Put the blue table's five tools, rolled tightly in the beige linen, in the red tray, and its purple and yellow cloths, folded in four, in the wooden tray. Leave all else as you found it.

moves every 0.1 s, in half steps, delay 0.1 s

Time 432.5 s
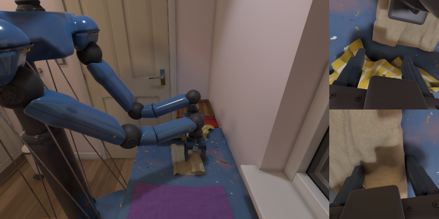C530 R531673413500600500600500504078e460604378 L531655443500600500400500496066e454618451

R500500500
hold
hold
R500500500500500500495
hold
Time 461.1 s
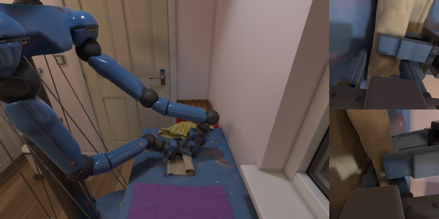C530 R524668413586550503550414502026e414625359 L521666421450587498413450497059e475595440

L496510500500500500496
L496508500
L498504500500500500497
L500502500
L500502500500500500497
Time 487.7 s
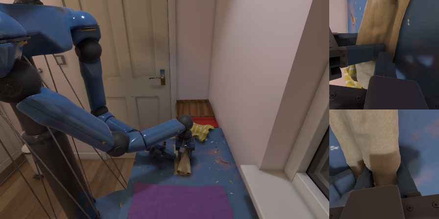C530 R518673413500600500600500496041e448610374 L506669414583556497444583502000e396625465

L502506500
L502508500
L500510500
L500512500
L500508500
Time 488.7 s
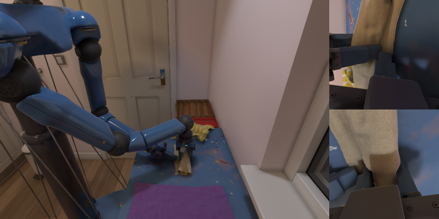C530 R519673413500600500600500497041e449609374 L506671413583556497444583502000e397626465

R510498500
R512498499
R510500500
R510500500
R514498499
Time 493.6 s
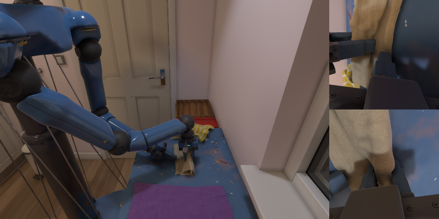C530 R524673413507600500600493496028e449609374 L506671414583556497444583502000e396625465

L492486510500500502500
L497482516500500504510
L497478528501500514507
L498474540501500522510
L498470552501500524500
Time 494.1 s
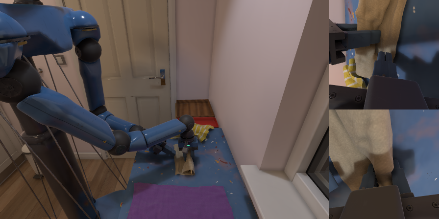C530 R524673413507600500600493496027e449609374 L505665420577564497436577502010e393625466

L499464562501500526505
R498500498500500492500 L499460566501500526500
R498498498499500480500 L499462564501500526509
R498498500499500476500 L496466556503500526500
R498498500499500474500 L498472544503498526510
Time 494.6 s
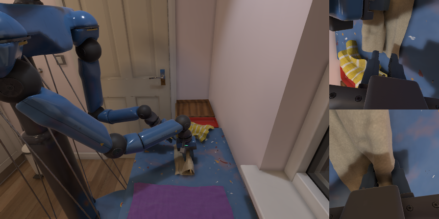C530 R523672413519598499598481496027e443613373 L504655437558581498419558503020e395626460

R500498500499500470500 L507482532501498530500
R498498500499500468500 L521486521501500534510
R498498500499500468500 L535488517502500536500
R498498500499500468500 L545490512502500538510
R498498500499500468500 L548494508502500538500
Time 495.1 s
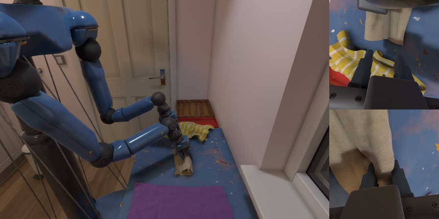C530 R523670413546589498589454497028e430620368 L511651444530596498405530504050e420626455

R498498500499500468500 L544496504501498534500
R498498500499500466500 L538500500503498526500
R496498500499500466500 L534506497503500520505
R496500500499500468500 L532514491501500516500
R496500500499500468500 L531520487501500514500
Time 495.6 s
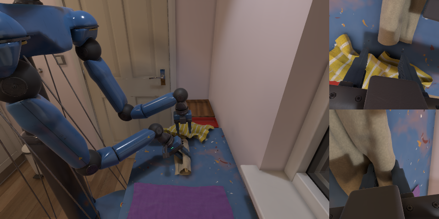C530 R522669413571570497570429498027e419624363 L521652443505600500400505503055e443619452

R496500500499500470500 L529522485501500514500
R496500500499500472500 L525522483501500516505
R496502498499500476500 L519520481501500516500
R498502500501498482500 L515516479499500514500
R498502500500498490500 L509512478499500518500
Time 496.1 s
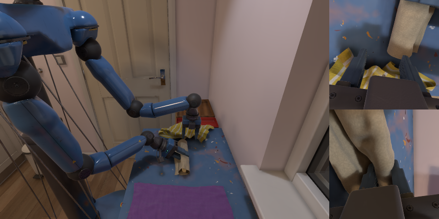C530 R521668413586551497551414498027e414625359 L528658438490600500401490503060e455612449

R500504500 L503508474501500522500
L501504470501500524500
L499502466501500524500
L494500462501500526500
L490498460501500528500
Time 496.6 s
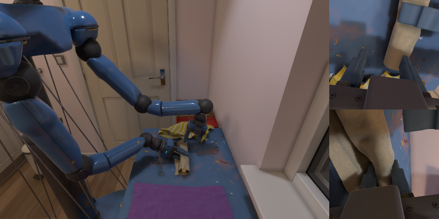C530 R521668413587550497549413499027e413625359 L527660428464593502407464503060e468602444

L490498458501500528500
L488498460499500526500
L491496476499500516500
L496498492500500506500
hold
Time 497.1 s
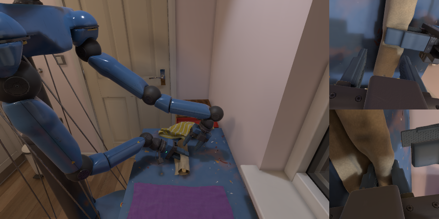C530 R521668413587550497550413499027e413625359 L525659421450587502414450503060e479589439

hold
hold
hold
L502500500
L502502500
hold
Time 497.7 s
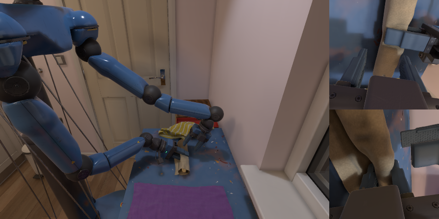C530 R521668413587550497549413499027e413625359 L525659421450587502413450503060e479589439

L502500502
hold
hold
L490506498
L480510497500500500497
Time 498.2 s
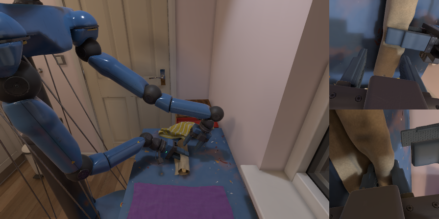C530 R521668413587550497550413499027e413625359 L524660421450587502413450503060e478590439

L478510497
L480512499
L482516499
L486518499
L488518501
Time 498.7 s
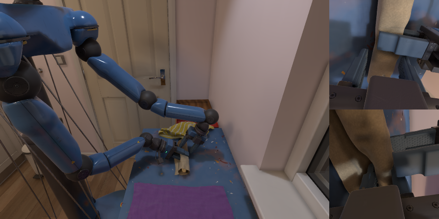C530 R521668413587549497549413499027e413625359 L519663421450587502413450503057e472597440

L490520500
L490518500
L494514500500500500497
L496510500
L498506500
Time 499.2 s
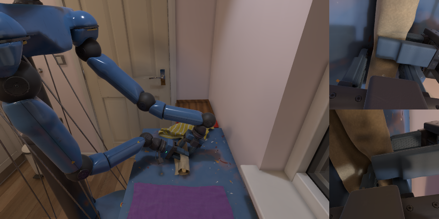C530 R521668413587549497549413499027e413625359 L516668421450587502413450503054e471599440

L498504500500500500497
hold
L500502500500500500497
hold
L500500500500500500497
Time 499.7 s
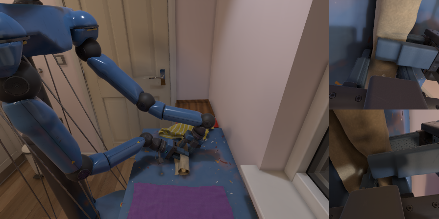C530 R521668413587549497549413499027e413625359 L516668421450587502413450503046e470599440

hold
L502502500500500500497
hold
hold
hold
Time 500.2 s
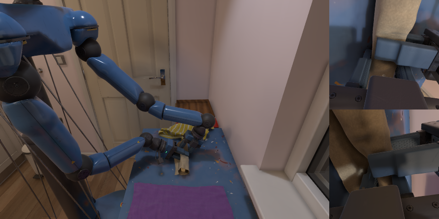C530 R521668413587550497550413499027e413625359 L516668421450587502414450503043e470599440

hold
R500502500500500502509
R502498500
R504492500500500500514
R504488500
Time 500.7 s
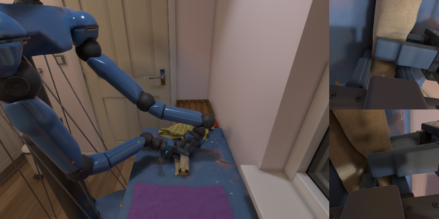C530 R521668412586550497550414499027e414625359 L516668421450586502414450503043e470599440

R504486500502500500519
R502494498
R500498498500500500500
R500498498
hold
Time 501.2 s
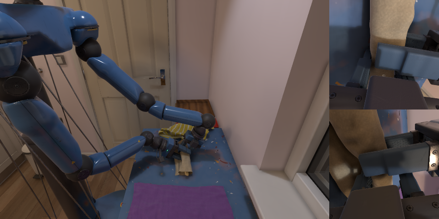C530 R522666412587550497550413498047e413625359 L516669421450587502413450503042e470599440

L500500500500500500497
R500500492 L498498500
R499498480
R499498474 L498498498
R499498474
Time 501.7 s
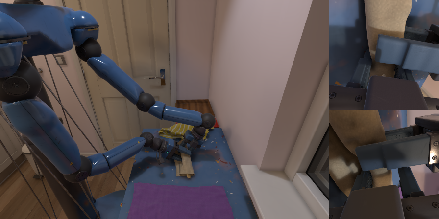C530 R522666408586550497550413498047e412626357 L516668421450587502413450503039e470599440

R499498476 L500500500500500500497
R499500474
R501498474
R499498474
R499500474
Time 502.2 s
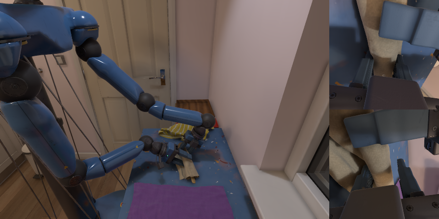C530 R522666401586550498550413498046e409626353 L516668421450587502413450503036e470599440

R499498474
R499498472 L498498500500500500503
R499498474
R499498474 L500500500
R499500470
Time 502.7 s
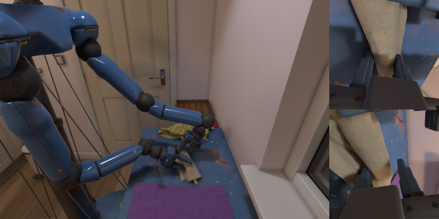C530 R521665394587550498550413498046e405626350 L516668421450587502414450503040e470599440

R499500470 L500500500500500500497
R499500470
R497500468
R497498470 L500498500500500500496
R497498470
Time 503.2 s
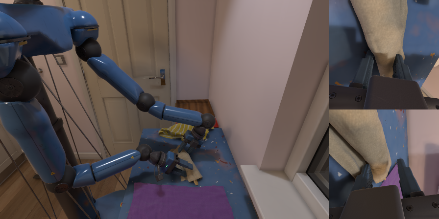C530 R521665385587550498550413498046e401627348 L516668421450587502414450503035e470599440

R497500470 L500500500500500500503
R499500472
R497498474
R493492476500502508500
R491486478501502518500
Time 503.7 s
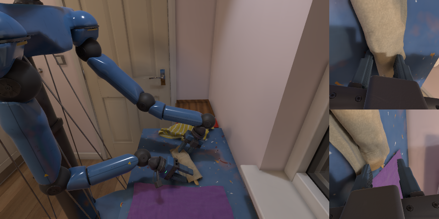C530 R520665378585552497552415498046e397626346 L516668421450586502414450503039e470599440

R489478480499500522500
R487470483499500522500
R490478490501500514500
hold
hold
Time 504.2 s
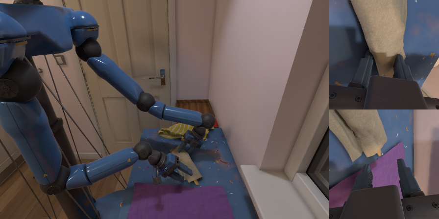C530 R517659374577564497564423498046e398626347 L516668421450586502414450503039e470599440

R500500500500500500500
hold
L498498500
L498498498
hold
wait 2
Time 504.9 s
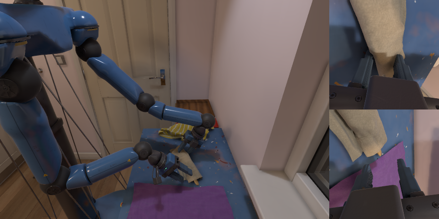C530 R517659374577564497564423498046e398626347 L516668421450587502414450503039e470599440

R502492494499496512497 L506494500500500494519
R506484490499492524500 L512490499499500488523
R508482492499490528500 L510490500499500482500
R508484492499488528500 L506490502499500476527
R510488490499488528497 L504490502499500474500
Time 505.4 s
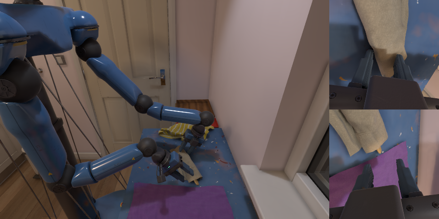C530 R518657372565576501576435503043e407626350 L518666421460592501409460503047e463606441

R510490490497490528500 L504490500499500474516
R510494490497490528497 L506490500499500476500
R512498489499490528500 L504488500499500476505
R514500489497492528497 L502484502499500474500
R516502489495494528500 L500482508501500472505
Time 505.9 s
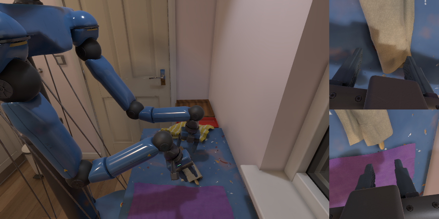C530 R522655369539592506591461513034e424624352 L519662421486599500401486504075e451614443

R515504487495494528497 L497478512501500470500
R517504487495492528500 L491476516499498472500
R520506489493494528497 L487478519499490484500
R522508489493494526500 L485480525500480494500
R523510487495494526497 L483482529500478498500
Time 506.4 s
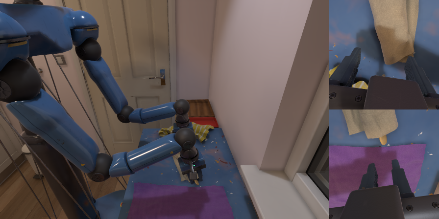C530 R527657366515599502597485520028e443617354 L517657425506600500400506498080e439620447

R524512489495494526500 L479482533502478498500
R514506493497496516497 L478482537502476498500
L478484539500478498500
R498498500500500500497 L485490525500486498500
hold
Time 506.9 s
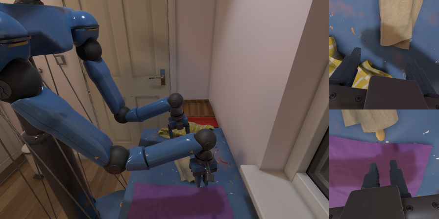C530 R531659364499600500597500524019e452612355 L512652435508600502403509477080e434622450

R500500500500500498497
hold
R500500500500500500497 L500500500
R500498500500500500494 L498498500500502500493
R500502502500500500495 L487502483502500492500
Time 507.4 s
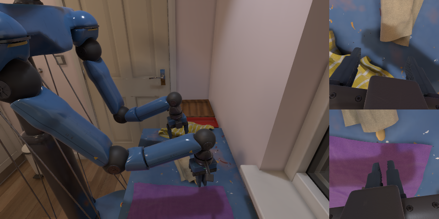C530 R531659364500600500597500524010e452612355 L511652435508600502403509476080e434622450

R500506502500500500497 L470508453505498480500
R500508502500500500497 L459510438507500474493
R500508502 L461512438507500470500
R502510502500498500500 L470514443507498470493
R502510504 L478516451507498472500
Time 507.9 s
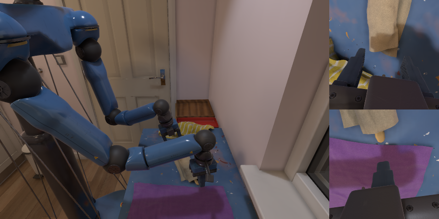C530 R531661365500600500597500524000e452611355 L503655421530595508408531477060e417626451

R502510504 L486518459507500472493
R502510504 L494520464507500472500
R500510504 L503522468507500470493
R500510502 L511524474509500468500
R500512502500498500500 L517526477509500466493
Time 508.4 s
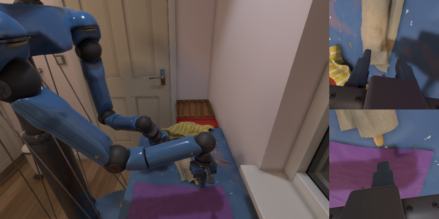C530 R531664366500600500597500524000e452611355 L501660411556582515421557479045e409626454

R500512502 L521528479508500464500
R500514502 L523528485509500466493
R500516502 L522524489509500466500
R500516502 L516518493507502474493
R500516502 L508516496
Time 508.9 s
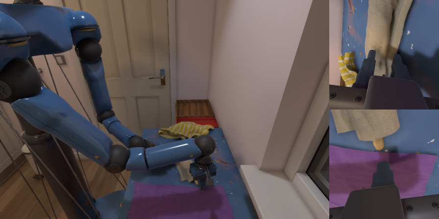C530 R531668366500600500597500525000e452611356 L508668406580556521445583486024e409627454

R498516502 L504514500500500498493
R498516504 L504516502
R500514504 L506514502500500502493
R502510502 L506516502500500502500
R502506504 L508510502500500502497
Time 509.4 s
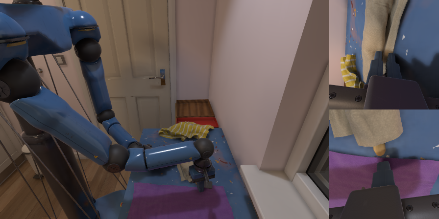C530 R531672367500600500597500525000e452611356 L508670406581555521446583486009e409626454

R500504508 L508510502500500502500
R499502512 L504506502500500500497
R495500516
R493500520
R493500522
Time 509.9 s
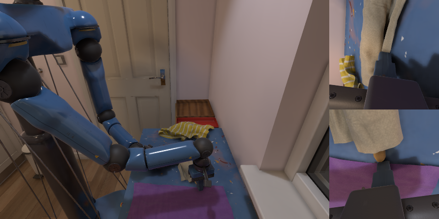C530 R530672370500600500597500525000e451612357 L508672406581555521446583486000e410626454

R493500522
R495500520
R497500516
R497500512
R498498504
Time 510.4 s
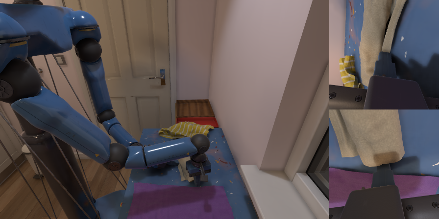C530 R528672376500600500597500525000e450612359 L508672406581555521446583486000e410626454

R502494496
R502488492
R502484492500500500520
R500476496
R500464504500500500540
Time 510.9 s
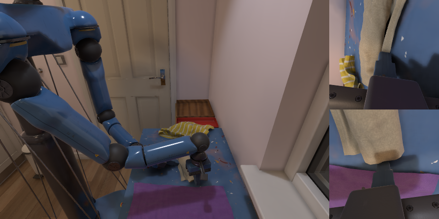C530 R528669374500600500597500525000e450612358 L508672406581555521446583486000e409626454

R497460512
R493462518500500500540
R491474528500500500540
R488490541500500500538
R484500555
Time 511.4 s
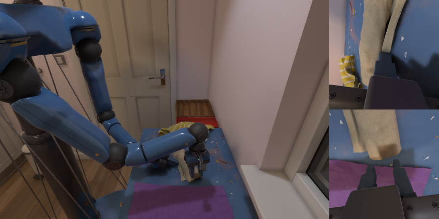C530 R527660380500600500597500525047e449613361 L508672406581555521446583486000e409626454

R483504565500500500520
R485504565
R486504557
R488510545
R491518530
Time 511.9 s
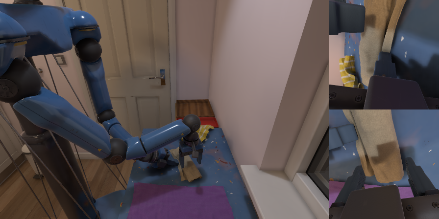C530 R522661396501600500597499525074e448612367 L508672406581555521446583486000e410626454

R495522520
R497526514
R498526508
R500522502
R500518500
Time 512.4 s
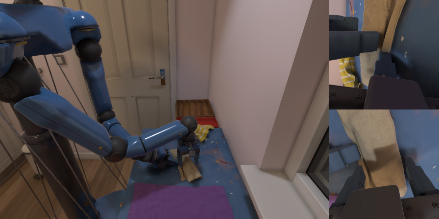C530 R521668401500600500597500525074e448612369 L508672406581555521446583486000e410626454

R500518500
R500516500
R500512500
R500508500
R502504500
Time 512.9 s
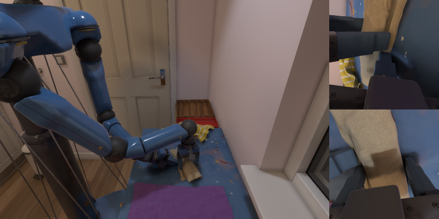C530 R521672400500600500597500525074e448612368 L508672406581555521446583486000e409626454

hold
hold
L502500502
L502496502
L500490500
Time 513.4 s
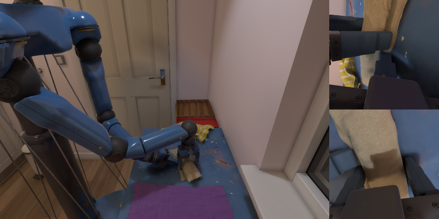C530 R521673400500600500597500525074e448612368 L509671406580556521446583486000e410626454

L500490500
L500494500
L506496502
L510498504
L508502502
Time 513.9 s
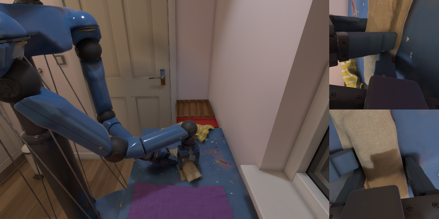C530 R521673400500600500597500525074e448612368 L510670407580556521446583486000e410626453

L502504500
L500508500
R498500500500500500494 L500510500
R500500500 L500506500
R502500500500500500488
